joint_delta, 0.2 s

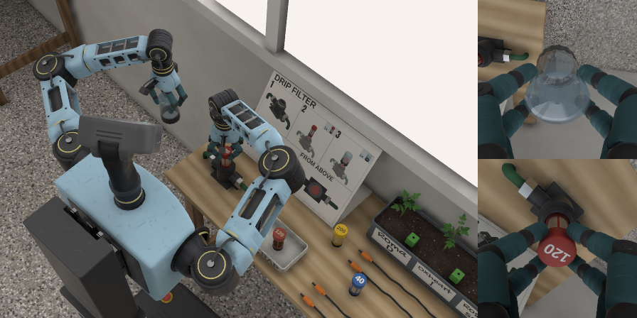R joints 103 -2 -108 76 -73 76 128, 445 80 135, 0 0 -100, -60 80 0, 17, tips 19 -16 130, 19 16 130, -19 16 130, -19 -17 130. L joints 95 68 -77 117 -80 105 143, 407 273 250, 0 0 -100, -4 100 0, 39, tips 18 28 131, 19 -28 131, -19 -28 131, -19 27 131. Torso joints 660. Base. Camera -250 -578 1444, 44 38 -82, 66 -75 0

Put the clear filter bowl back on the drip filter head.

R503501503501503503499516t500489500i500511500m500511500r500488500 L501497500499501500503485t499487497i503522493m503521494r503478493 B500500500
